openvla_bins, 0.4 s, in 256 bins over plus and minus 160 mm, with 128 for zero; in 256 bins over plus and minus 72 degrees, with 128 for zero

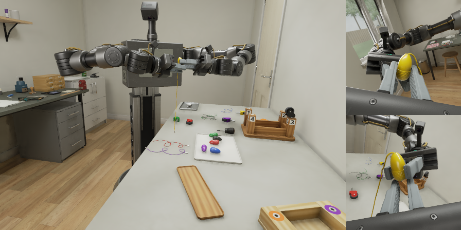R 36 -198 911, 80 -1 60, 57 -30 -77, 15. L 36 -224 920, -97 -1 -26, -25 29 92, 23. Base. Camera 406, 3 -96 -28

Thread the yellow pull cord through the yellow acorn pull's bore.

128 128 128 128 128 128 0 128 128 128 128 128 128 0 128 128 128
